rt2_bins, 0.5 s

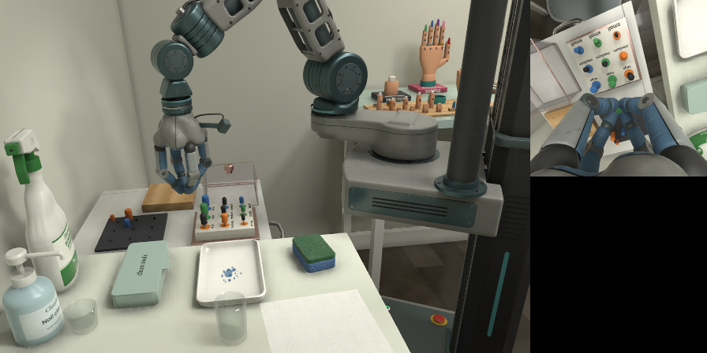R 473 269 119, 1 0 -100, 59 81 1, 6, tips 0 -12 157, 12 0 157, 0 13 158, -12 0 157. Base. Camera -20 951 485, 38 -84 -40, -92 -39 -4

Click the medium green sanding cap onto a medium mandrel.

0 82 100 122 128 128 158 255 128 128 128 128 128 128 128 128 128 128 128 128 128 128 128
